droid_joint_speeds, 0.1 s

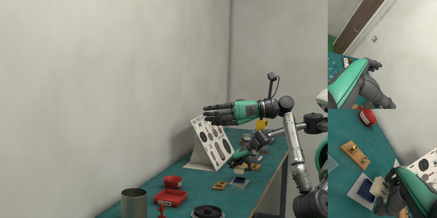R joints 99 51 -97 113 45 -78 58, 553 -196 59, 5 -31 -95, 100 7 2, 25, tips 16 20 106, 17 74 107, 6 45 63, -10 43 56, -22 41 51. L joints 26 68 39 133 39 -90 121, 440 447 468, 98 -15 -13, -15 -99 2, 96, tips 15 12 123, 21 -106 124, 4 -106 125, -13 -107 122, -28 -104 102. Torso joints 220. Base. Camera -75 1787 696, 46 -87 -16, -88 -47 1

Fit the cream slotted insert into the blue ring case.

[-0.18, 0.00, -0.07, -0.02, -0.21, 0.11, 0.11, 0.90, 0.000, 0.000, 0.000, 0.000, 0.000, 0.000, 0.000, 0.000, 0.000, 0.000, 0.000, 0.000, 0.000, 0.000, 0.000, 0.00, 0.01, -0.01, 0.00, 0.00, 0.00, 0.01, 0.00, 0.000, 0.000, 0.000, 0.000, 0.000, 0.000, 0.000, 0.000, 0.000, 0.000, 0.000, 0.000, 0.000, 0.000, 0.000, 0.000, 0.000, 0.000, 0.00]
